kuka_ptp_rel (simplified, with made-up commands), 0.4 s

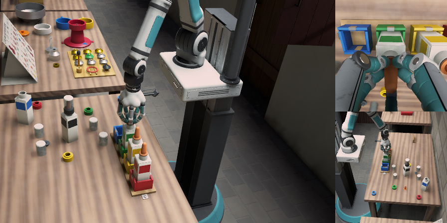R joints -30 16 136 0 28 -6, 371 183 194, 0 0 -100, 81 59 0, 20, tips 0 -17 146, 16 -5 147, 11 14 147, -11 15 146, -17 -5 147. Torso joints 771. Base. Camera 737 1358 1093, -34 -75 -56, -94 34 11

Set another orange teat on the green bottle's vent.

PTP_REL {A1 0.04, A2 -0.75, A3 -0.11, A4 -0.05, A5 0.94, A6 -0.50}
GRIP(41.6)
SET_thumb({thumb_x 0.0, thumb_y -11.8, thumb_z 0.0})
SET_index({index_x 14.3, index_y -4.7, index_z -0.8})
SET_middle({middle_x 7.6, middle_y 10.2, middle_z 0.2})
SET_ring({ring_x -7.0, ring_y 9.6, ring_z -0.1})
SET_little({little_x -12.3, little_y -4.9, little_z -0.8})
